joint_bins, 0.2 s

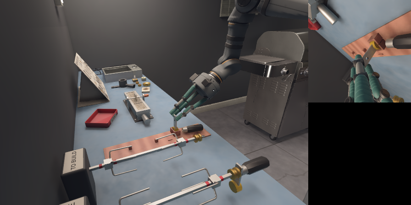R joints 23 61 66 107 -70 -62 115, 481 -408 99, 81 -3 -59, -59 2 -81, 23. Torso joints 919. Base. Camera 771 155 448, -31 -85 -42, -93 36 -5

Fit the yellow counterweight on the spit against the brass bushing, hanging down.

129 127 115 136 125 128 133 0 128 128 128 128
